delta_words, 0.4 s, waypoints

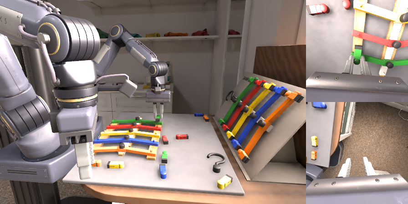R -129 205 297, 0 100 0, 23 0 -97, 34. L 20 303 820, 0 100 1, -99 0 13, 17. Base. Camera 1190, -1 27 96, 100 2 0

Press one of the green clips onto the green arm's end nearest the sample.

L right 2 down 5 close 17 B500500500
